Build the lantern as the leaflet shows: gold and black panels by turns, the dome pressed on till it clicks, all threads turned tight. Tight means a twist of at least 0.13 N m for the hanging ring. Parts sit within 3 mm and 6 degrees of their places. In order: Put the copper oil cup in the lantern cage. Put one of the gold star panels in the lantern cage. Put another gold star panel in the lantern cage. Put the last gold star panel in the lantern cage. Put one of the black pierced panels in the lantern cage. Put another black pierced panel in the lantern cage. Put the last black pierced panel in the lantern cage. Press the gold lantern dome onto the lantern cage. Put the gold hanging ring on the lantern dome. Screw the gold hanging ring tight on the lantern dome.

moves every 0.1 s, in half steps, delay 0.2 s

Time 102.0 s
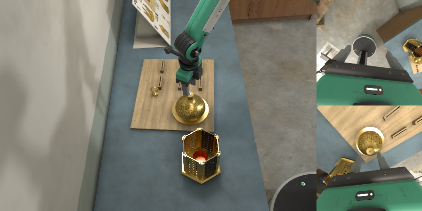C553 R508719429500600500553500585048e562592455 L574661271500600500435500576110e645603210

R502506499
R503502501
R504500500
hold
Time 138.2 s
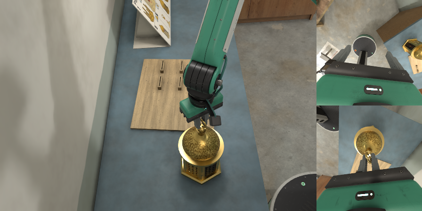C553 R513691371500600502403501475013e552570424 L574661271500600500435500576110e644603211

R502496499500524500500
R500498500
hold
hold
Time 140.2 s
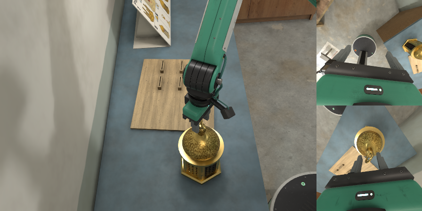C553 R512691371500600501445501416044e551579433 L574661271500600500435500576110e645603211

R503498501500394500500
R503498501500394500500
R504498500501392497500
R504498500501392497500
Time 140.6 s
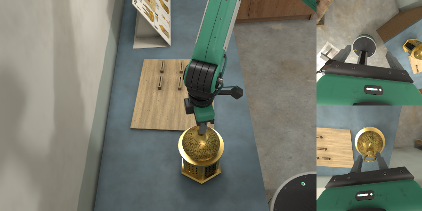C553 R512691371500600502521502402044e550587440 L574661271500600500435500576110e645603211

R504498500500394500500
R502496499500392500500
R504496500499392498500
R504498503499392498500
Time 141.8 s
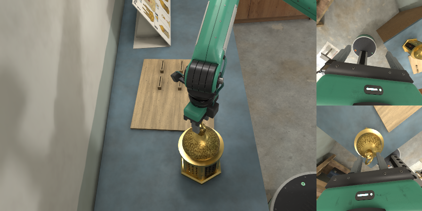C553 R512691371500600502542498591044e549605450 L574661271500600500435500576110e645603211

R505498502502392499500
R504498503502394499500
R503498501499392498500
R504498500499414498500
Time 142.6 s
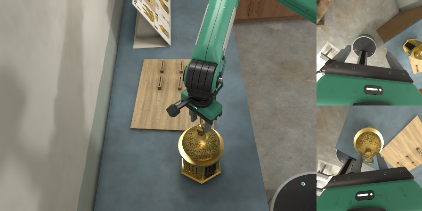C553 R512691370500600502432499573044e549611451 L574661271500600500435500576110e645603211

hold
hold
hold
hold
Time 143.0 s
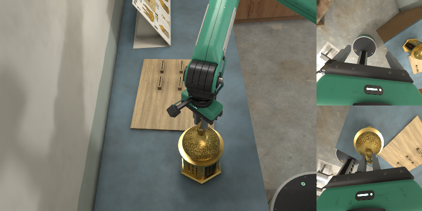C553 R513691370500600502432499573012e550611452 L574661271500600500435500576110e645603211

hold
hold
R504496503501544502500
R504496503501590502500
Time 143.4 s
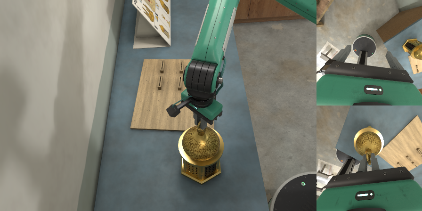C553 R512691370500600501432499573012e550611452 L574661271500600500435500576110e644603211

R503496501501608502500
R501498502501608502500
R502498504501610502500
R504498503501610502500
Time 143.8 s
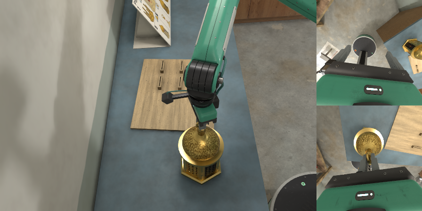C553 R513691370500600502485498599012e549609451 L574661271500600500435500576110e644603211

R503496501501610502500
R503496501499608503500
R504498503499610503500
R505498502501608502500e497472486
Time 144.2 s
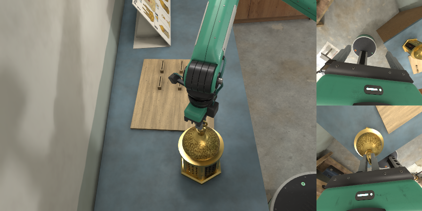C553 R512691370500600502561498579012e549605449 L574661271500600500435500576110e644603211

R504498500501608502500
R504496500501608502500
R502496499499610503500
R502496499499608503500
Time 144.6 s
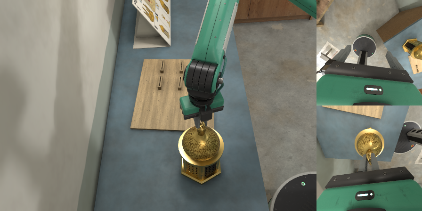C553 R513691371500600502599500511012e550600448 L574661271500600500435500576110e644603211

R502496499501608502500
R502498499501608502500e496472479
R500498500499608503500
R501498502499608503500e500468478
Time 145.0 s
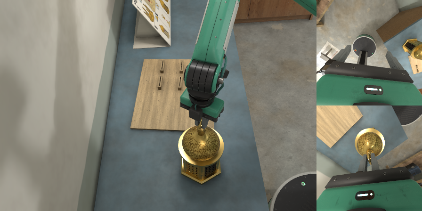C553 R513691370500600502571501429012e550594444 L574661271500600500435500576110e644603211

R501496502501608502500
R503496501501608502500
R503496501499608503500
R504498503499606503500
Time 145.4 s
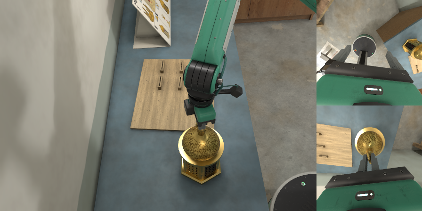C553 R512691370500600502508502400012e550589441 L574661271500600500435500576110e644603211

R504498503501608502500
R505498502501608502500
R503498501501608502500e499458453
R504496503500608500500
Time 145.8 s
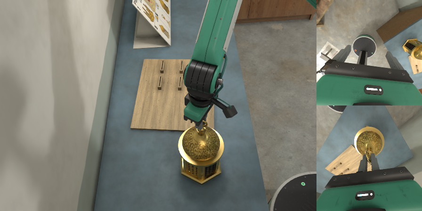C553 R512691370500600502435501424012e551581436 L574661271500600500435500576110e644603211

R504496500500606500500
R504496500501602502500
R502496499501566502500
hold
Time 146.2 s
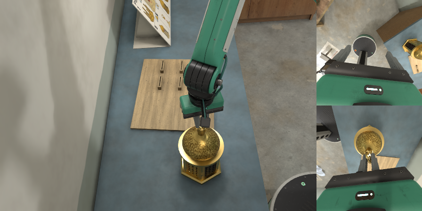C553 R513691371500600502400500502012e552570424 L574661271500600500435500576110e644603211

hold
hold
R502498499500498500532
hold
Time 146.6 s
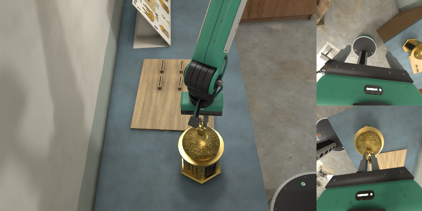C553 R513691371500600502401500513012e552569422 L574661271500600500435500576110e644603211

hold
hold
R505498502500492500500
R505496502500458500500
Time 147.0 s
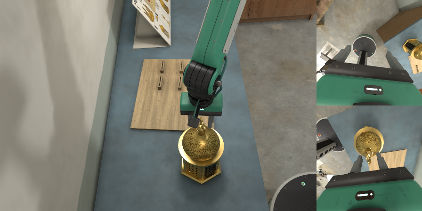C553 R512691370500600502401500512044e552569422 L574661271500600500435500576110e644603211

R504496500500420500500
R503498501499402498500
R503498501499398498500
R502498499500398500500
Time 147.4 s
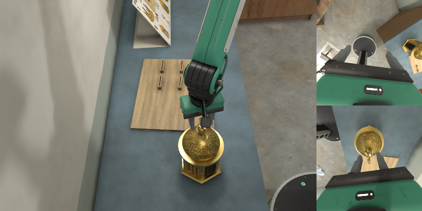C553 R513691371500600502404500473044e552572426 L574661271500600500435500576110e644603211

R504498498500396500500
R504498498500396500500
R504498500500396500500
R503498501500400500500
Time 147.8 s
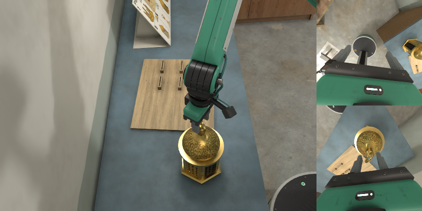C553 R512691371500600502449501414044e551581435 L574661271500600500435500576110e645603211

R503498501501398497500
R503498501501398497500
R504496500500398500500
R504496500500396500500
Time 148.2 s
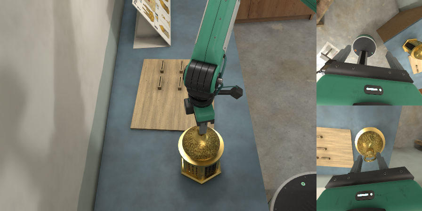C553 R512691371501600502522502402044e550588441 L574661271500600500435500576110e645603211

R504498500500396500500
R504498500499398498500
R503498501499398498500
R503498501499398498500
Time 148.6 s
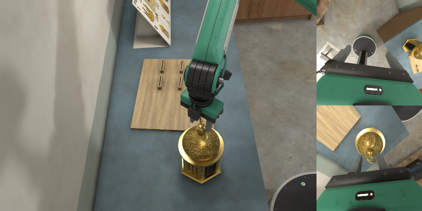C553 R513691371500600502588501453044e550596446 L574661271500600500435500576110e645603211

R504498500500402500500
R503496501500440500500
R503496501500478500500
hold
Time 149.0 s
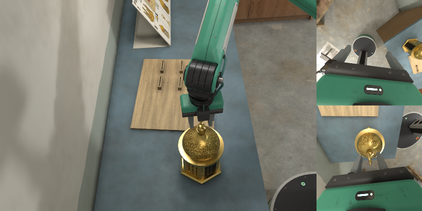C553 R512691371500600502599500512044e550600448 L574661271500600500435500576110e645603211

R504498500500500500468
hold
hold
hold
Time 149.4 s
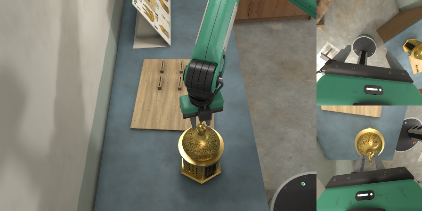C553 R512691371500600501599500516012e550601448 L574661271500600500435500576110e645603211

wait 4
R504496500
hold
hold
hold
R503498501501542502500
R503498501501584502500
R504496500501602502500
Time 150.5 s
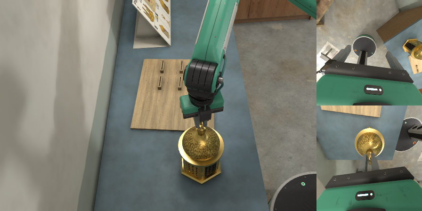C553 R513691370500600501599500516012e550601448 L574661271500600500435500576110e645603211

R504496500501602502500e498472483
R502496499499602503500
R500498500499602503500
R500498500498604501500
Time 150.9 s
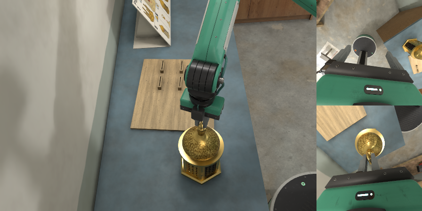C553 R513691371500600502587501451013e550596446 L574661271500600500435500576110e645603211

R501498502500604500500e497468477
R501498502501600502500
R503498501501598502500
R504498500501574502500
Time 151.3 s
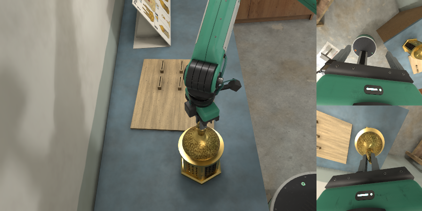C553 R513691370501600501530501405013e550591442 L574661271500600500435500576110e644603211

R503496501501550502500
R504496503501538502500
R504496503501534502500
R504498503500534500500
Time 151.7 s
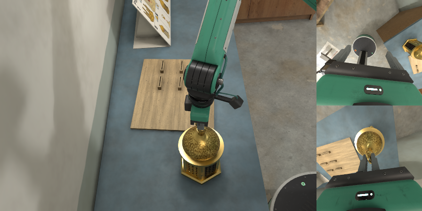C553 R513691370500600502471502404013e550584438 L574661271500600500435500576110e644603211

R504498503500534500500
R504498503500536500497
R504498503501534502508
R504498503503534501500
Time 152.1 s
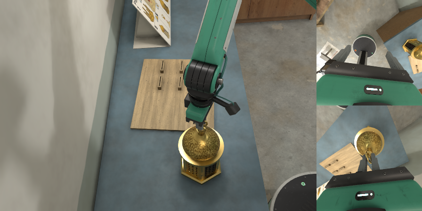C553 R513691370500600501448501415014e551582437 L574661271500600500435500576110e644603211

R504498503502534499500
R504498503502526499500
R504498503501518502500
R504498503501514502500
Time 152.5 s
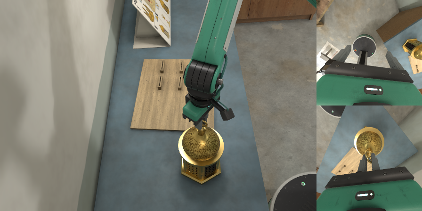C553 R513691370500600501431501428014e551580435 L574661271500600500435500576110e644603211

R504498503502512499500
R504498503502512499500
R504498503502514499500
R504498503502512499500
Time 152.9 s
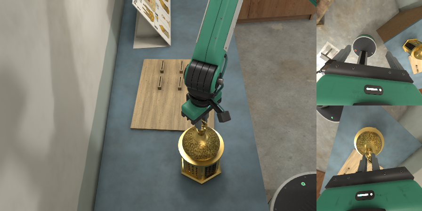C553 R513691370500600501423501436014e551579434 L574661271500600500435500576110e644603211

R504498503501512502500
R503498501500498500500
hold
hold
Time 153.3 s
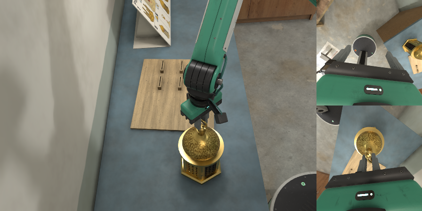C553 R512691370500600501419501442016e551578433 L574661271500600500435500576110e644603211

R504498500
hold
R504498500500500500529
hold
hold
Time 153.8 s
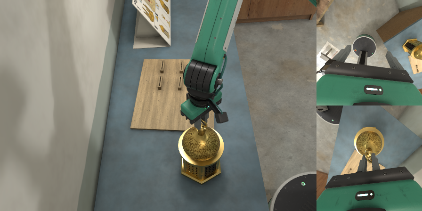C553 R512691370500600501420501439015e551579433 L574661271500600500435500576110e644603211

hold
R503486501
R503468501
R504446500
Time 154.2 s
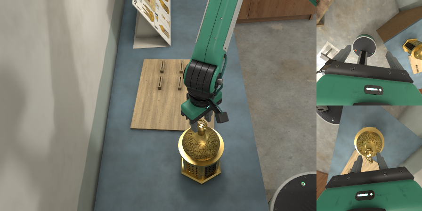C553 R513691370500600501420501439044e551579433 L574661271500600500435500576110e644603211

R508428498
R517424498
R531434500
R548448498
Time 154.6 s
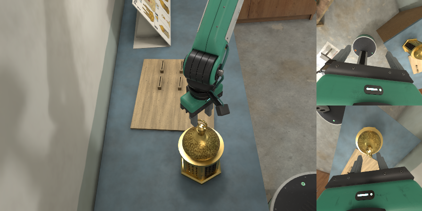C553 R513681370500600501420501440044e556575436 L574661271500600500435500576110e645603211

R563462497
R568472497
R560480499
R540488500
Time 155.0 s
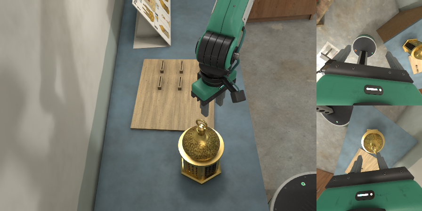C553 R524669370500600501420501440044e567568440 L574661271500600500435500576110e644603211

R518494500
hold
hold
hold
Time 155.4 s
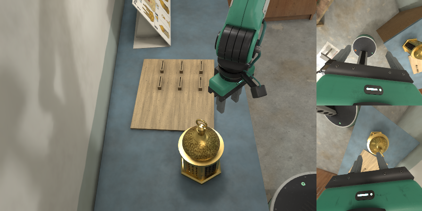C553 R530667370500600501420501440044e570566440 L575661271500600500435500576110e644603211

hold
hold
hold
hold
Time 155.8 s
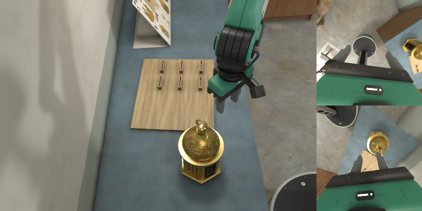C553 R530667370500600501420501440044e569566440 L574661271500600500435500576110e644603211

hold
hold
hold
hold
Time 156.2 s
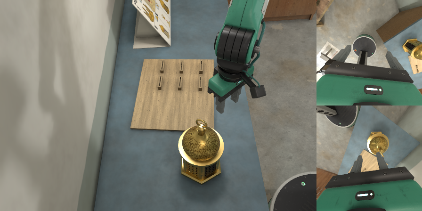C553 R530667370500600501420501440044e569566440 L574661271500600500435500576110e644603211

hold
hold
hold
hold
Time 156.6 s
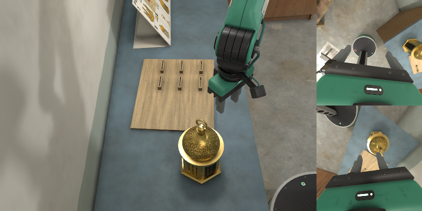C553 R530667370500600501420501440044e569566440 L574661271500600500435500576110e644603211

done
